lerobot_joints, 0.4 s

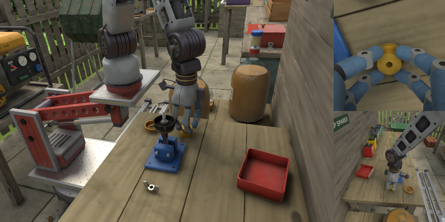R joints 38 24 123 0 33 -116, 663 -277 31, 0 0 -100, 21 98 0, 15, tips 19 -15 145, 18 16 145, -18 15 146, -18 -16 146. Torso joints 327. Base. Camera 804 -867 452, -28 81 -52, 95 30 -5
{"j1.pos": 37.9, "j2.pos": 24.5, "j3.pos": 122.6, "j4.pos": 0.0, "j5.pos": 32.7, "j6.pos": -115.9, "grip.pos": 12, "thumb_x.pos": 19.0, "thumb_y.pos": -15.1, "thumb_z.pos": 145.5, "index_x.pos": 18.4, "index_y.pos": 15.6, "index_z.pos": 145.4, "middle_x.pos": -18.4, "middle_y.pos": 15.0, "middle_z.pos": 145.9, "ring_x.pos": -18.4, "ring_y.pos": -16.1, "ring_z.pos": 146.2, "t1.pos": 327.0, "forward.pos": 0.0, "left.pos": 0.0, "turn_left.pos": 0.0}

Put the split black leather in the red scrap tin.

{"j1.pos": 37.9, "j2.pos": 22.6, "j3.pos": 122.1, "j4.pos": 0.0, "j5.pos": 35.2, "j6.pos": -115.9, "grip.pos": 24, "thumb_x.pos": 18.3, "thumb_y.pos": -25.0, "thumb_z.pos": 146.7, "index_x.pos": 18.4, "index_y.pos": 24.4, "index_z.pos": 147.0, "middle_x.pos": -18.4, "middle_y.pos": 24.5, "middle_z.pos": 146.9, "ring_x.pos": -18.4, "ring_y.pos": -24.9, "ring_z.pos": 147.2, "t1.pos": 327.0, "forward.pos": 0.0, "left.pos": 0.0, "turn_left.pos": 0.0}
